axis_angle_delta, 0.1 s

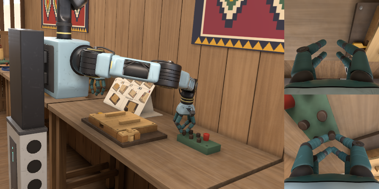R 546 -260 860, 4 10 -99, -92 38 0, 13, tips 18 -14 130, 19 15 131, -19 5 127, -19 -5 127. L 382 299 934, 0 0 -100, 0 -100 0, 25, tips 18 20 131, 19 -21 131, -19 -21 131, -19 21 131. Base. Camera -431 -1203 1313, 59 78 -22, 80 -59 6

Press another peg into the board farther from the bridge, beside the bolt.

right position: -0.3 0.4 3.5; rotation: -0.01 0.05 1.00 1.0; gripper: 0.0; thumb: 0.0 2.6 -1.4; index: 0.0 -4.0 -2.8; middle: 0.0 -2.9 -2.3; ring: 0.0 3.0 -2.3
left position: 0.0 0.0 0.0; gripper: 2.5; thumb: 0.0 0.0 0.0; index: 0.0 0.0 0.0; middle: 0.0 0.0 0.0; ring: 0.0 0.0 0.0
base: 0.0 0.0 0.0
